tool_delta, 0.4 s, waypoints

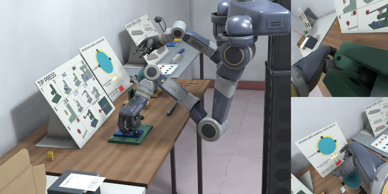R -67 503 2075, -74 62 -27, -35 0 94, 48, tips 15 4 124, 15 90 125, 7 44 74, -10 40 66, -22 39 59. L -100 673 1529, 0 100 0, 81 0 59, 27, tips 14 -23 124, 24 -70 125, 6 -58 121, -10 -40 66, -21 -39 59. Base. Camera 714, -2 33 94, 100 6 0

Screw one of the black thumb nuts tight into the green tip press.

R500500501500500500499t500499500i500500500m500500499r500500500l501500500 L468498501500500500505t499500500i500501500m500489504r500500500l500500500 B500500500
